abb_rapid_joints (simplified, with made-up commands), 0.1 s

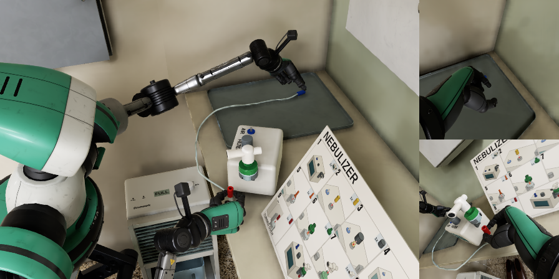R joints 55 37 -57 133 24 -51 113, 445 103 106, 3 93 -38, 100 -3 -2, 2, tips 15 35 124, 16 60 125, 7 45 63, -10 42 56, -22 42 51. L joints 69 57 -27 66 35 -73 98, 672 597 99, 65 -17 -74, -2 -98 21, 18, tips 15 -24 124, 15 -70 125, 6 -44 74, -10 -40 66, -21 -39 60. Torso joints 173. Base. Camera 487 -606 867, -9 77 -64, 100 6 -7
T_ROB_R: MoveAbsJ [55.0,36.8,-57.3,132.9,23.6,-50.8,113.5], v10, fine, tool0;
T_ROB_R: g_MoveTo 2.0;
T_ROB_R: Set_thumb [15.2,35.4,123.9];
T_ROB_R: Set_index [15.6,59.9,125.2];
T_ROB_R: Set_middle [6.8,45.0,63.1];
T_ROB_R: Set_ring [-10.5,42.0,56.1];
T_ROB_R: Set_little [-21.9,41.8,50.9];
T_ROB_L: MoveAbsJ [68.6,57.5,-26.6,65.9,35.2,-73.2,98.0], v10, fine, tool0;
T_ROB_L: g_MoveTo 17.7;
T_ROB_L: Set_thumb [14.9,-23.9,124.3];
T_ROB_L: Set_index [15.2,-69.7,125.2];
T_ROB_L: Set_middle [6.2,-43.5,74.5];
T_ROB_L: Set_ring [-9.8,-39.8,66.3];
T_ROB_L: Set_little [-20.9,-39.2,60.1];
Set_torso [172.8];
Set_base [0.0,0.0,0.0];

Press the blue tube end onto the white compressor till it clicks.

T_ROB_R: g_MoveTo 0.0;
T_ROB_R: Set_thumb [16.3,48.4,119.3];
T_ROB_R: Set_index [17.6,46.7,120.1];
T_ROB_R: Set_ring [-10.5,41.9,56.3];
T_ROB_R: Set_little [-21.4,41.8,50.8];
T_ROB_L: MoveAbsJ [70.3,56.1,-30.0,64.7,25.1,-75.3,104.7], v150, fine, tool0;
T_ROB_L: g_MoveTo 17.9;
T_ROB_L: Set_thumb [14.9,-24.0,124.3];
T_ROB_L: Set_index [15.1,-69.6,125.2];
T_ROB_L: Set_middle [6.1,-43.7,74.7];
T_ROB_L: Set_little [-20.7,-39.2,60.0];
